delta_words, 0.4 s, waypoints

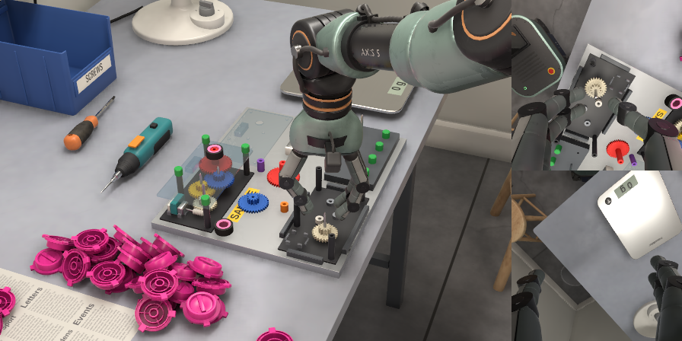R 214 518 1383, 0 100 0, -83 0 -55, 126, tips 0 -75 146, 12 74 147, -12 74 147. L 65 666 836, -1 100 -1, -100 -1 1, 27, tips 0 23 145, 12 -21 147, -12 -21 147. Base. Camera 735, -2 59 81, 100 4 0

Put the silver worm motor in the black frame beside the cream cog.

R right 0 tipaway 0 L left 15 up 19 away 77 tipnear 8 cw 16 tipright 2 open 1t500500500i500499500m500501500 B500500500
